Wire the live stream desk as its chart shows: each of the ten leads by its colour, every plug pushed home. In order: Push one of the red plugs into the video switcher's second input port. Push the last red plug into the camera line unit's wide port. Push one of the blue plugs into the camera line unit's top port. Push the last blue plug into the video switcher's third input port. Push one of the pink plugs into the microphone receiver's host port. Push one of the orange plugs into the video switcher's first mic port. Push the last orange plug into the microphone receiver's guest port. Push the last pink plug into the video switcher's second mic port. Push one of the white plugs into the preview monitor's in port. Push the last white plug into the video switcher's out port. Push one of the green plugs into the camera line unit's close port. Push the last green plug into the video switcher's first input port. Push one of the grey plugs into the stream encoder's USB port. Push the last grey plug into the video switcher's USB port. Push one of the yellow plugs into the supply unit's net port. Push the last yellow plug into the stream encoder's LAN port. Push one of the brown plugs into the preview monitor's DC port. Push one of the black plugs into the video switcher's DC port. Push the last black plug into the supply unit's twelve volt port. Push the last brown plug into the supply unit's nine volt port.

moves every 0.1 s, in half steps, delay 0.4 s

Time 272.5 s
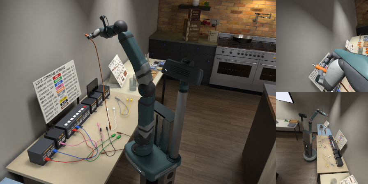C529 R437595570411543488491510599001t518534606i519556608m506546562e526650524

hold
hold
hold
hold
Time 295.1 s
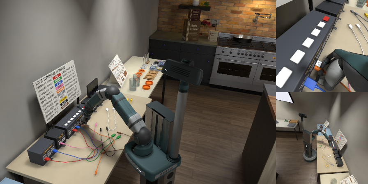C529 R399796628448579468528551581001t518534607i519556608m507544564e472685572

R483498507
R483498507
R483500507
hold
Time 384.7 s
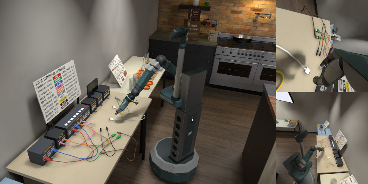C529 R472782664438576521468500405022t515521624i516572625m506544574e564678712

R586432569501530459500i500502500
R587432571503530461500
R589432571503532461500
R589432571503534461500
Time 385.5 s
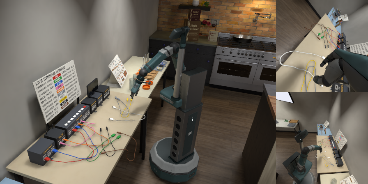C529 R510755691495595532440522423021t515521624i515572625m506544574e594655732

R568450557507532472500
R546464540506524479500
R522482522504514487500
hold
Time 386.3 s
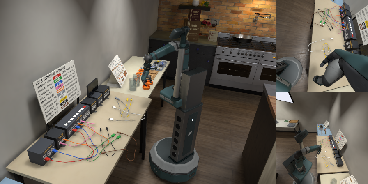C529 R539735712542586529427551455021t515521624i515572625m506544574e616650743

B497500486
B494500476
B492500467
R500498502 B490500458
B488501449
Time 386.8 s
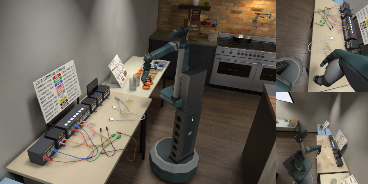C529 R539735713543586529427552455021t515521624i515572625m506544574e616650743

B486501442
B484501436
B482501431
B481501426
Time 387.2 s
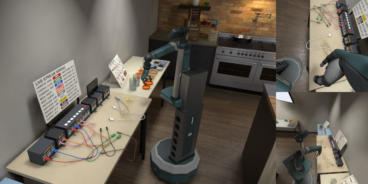C529 R539735719545586525423552462021t515521624i515572625m506544574e619650742

B481501423
B481501420
B481502418
B480502419
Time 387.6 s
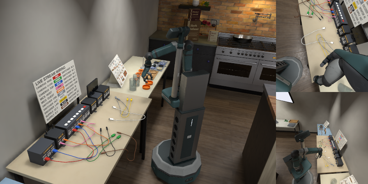C529 R542735730549586516417552478021t515521624i515572625m506544574e624650737

B480502422
B481501424
B483501428
B484501432
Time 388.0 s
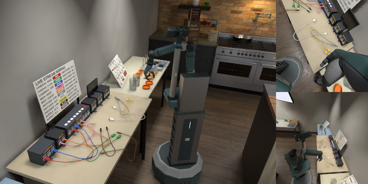C529 R548735744552586504414552498021t515521624i515572625m506544574e630650731

B485501438
B486501445
B489501453
B491501461
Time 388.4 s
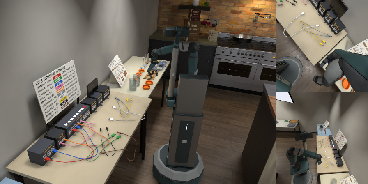C529 R557735754551586492416552518021t515521624i515572625m506544574e634650723

B493501470
B495501480
R500500498 B497501490
B498501498
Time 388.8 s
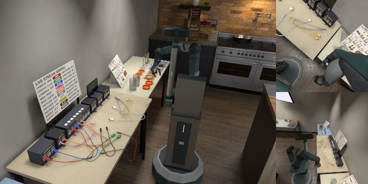C529 R565735761549586483421552532021t515521624i515572625m506544574e635650718

B496501501
B491501502
B485500503
B480500506
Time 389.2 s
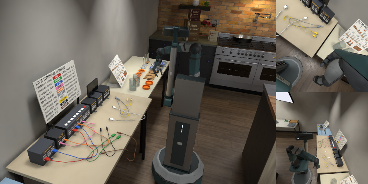C529 R569735763548586480423552537021t515521624i515572625m506544574e636650715

B475500507
B471500508
B466500509
B462500510
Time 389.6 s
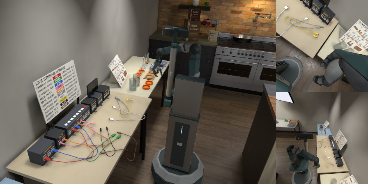C529 R567735760548586480423552537021t515521624i515572625m506544574e635650712

B457500510
B453500511
B449499512
B446499513
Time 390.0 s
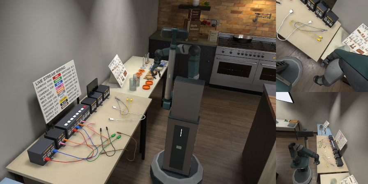C529 R562735747548586481422552536021t515521624i515572625m506544574e630650700

B443499511
B440499511
R500500500 B436499512
B433499512
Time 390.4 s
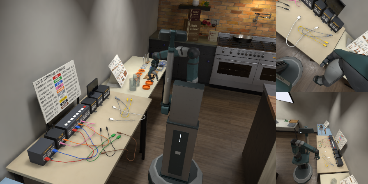C529 R555735727549586482421552534021t515521624i515572625m506544574e624650681

B432499512
B430499512
B428499512
B426498513
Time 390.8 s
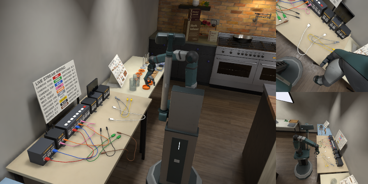C529 R545735700549586483420552531021t515521624i515572625m506544574e616650656

B425498513
B425499510
B425499510
B425499512
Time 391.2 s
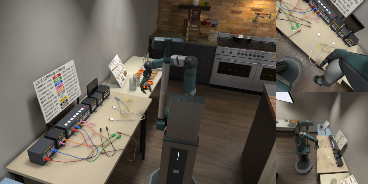C529 R535735668550586485419552528021t515521624i515572625m506544574e607650627

B426499512
B426499512
B426499512
B427499511
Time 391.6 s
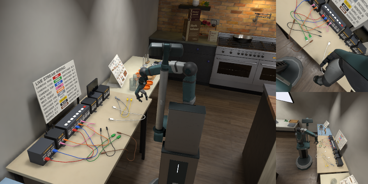C529 R526735633550586487418552525021t515521624i515572625m506544574e600650595

B430499511
B432499511
B434499510
B437499510
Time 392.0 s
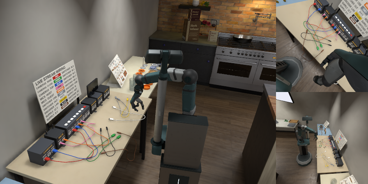C529 R518735598551586489417552522021t515521624i515572625m506544574e593650563

B439499509
B442499509
B446499508
B449499507
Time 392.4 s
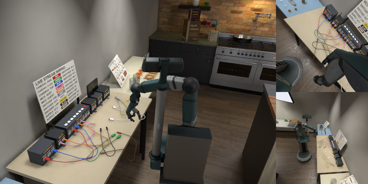C529 R512735566551586491417552519021t515521624i515572625m506544574e588650534

B453500506
B457500506
B461500507
B466500507
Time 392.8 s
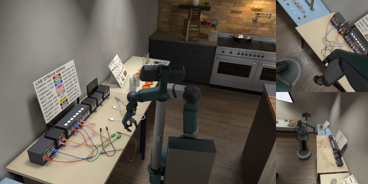C529 R508735538551586493416552517021t515521624i515572625m506544574e585650508

B470500505
B475500504
B480500504
B485500503
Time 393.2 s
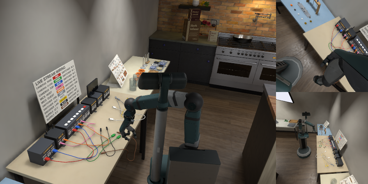C529 R506735518551586493416552515021t515521624i515572625m506544574e583650489

B489500502
B494500501
B500500503
B506500508
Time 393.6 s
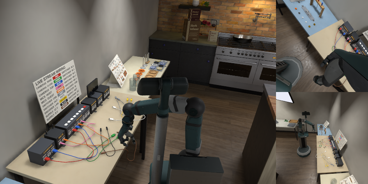C529 R504735505551586494416552514021t515521624i515572625m506544574e582650478

B512500516
B518500525
R500500500 B524500534
B530501542
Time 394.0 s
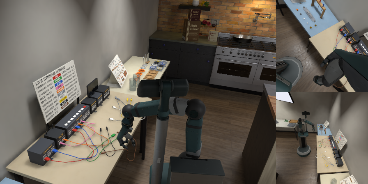C529 R504735502551586494415552514021t515521624i515572625m506544574e582650475

R500500500 B536501550
B540502555
B545502561
B549503567
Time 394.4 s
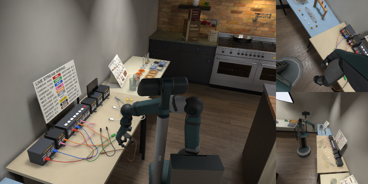C529 R502735504552586498415552508021t515521624i515572625m506544574e581650482

R498500500 B553503572
R498500498500498500500 B556504576
B558504579
R500500500 B560505581
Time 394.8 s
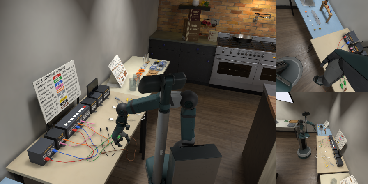C529 R495735507551586506415552494021t515521624i515572625m506544574e577650499

B561505582
B562505583
B562505582
B561505582
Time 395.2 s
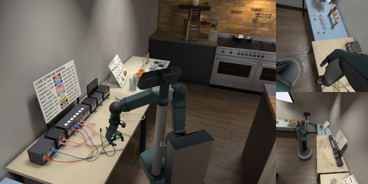C529 R485735510549586518418552474021t515521624i515572625m506544574e567650520

B560505579
B558505576
B555504572
B552504568
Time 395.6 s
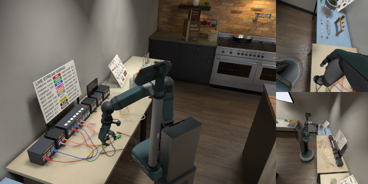C529 R474735510542586529427552455021t515521624i515572625m506544574e551650541

B548504563
R500500500 B543503557
B539503550
B533502543
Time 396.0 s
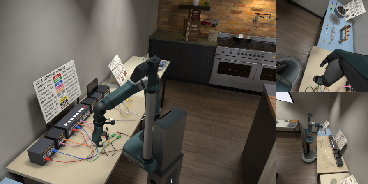C529 R464735508534586539440552439021t515521624i515572625m506544574e531650556

B528502535
B522502528
R500500500 B516501521
R500500500500502500500 B510501513
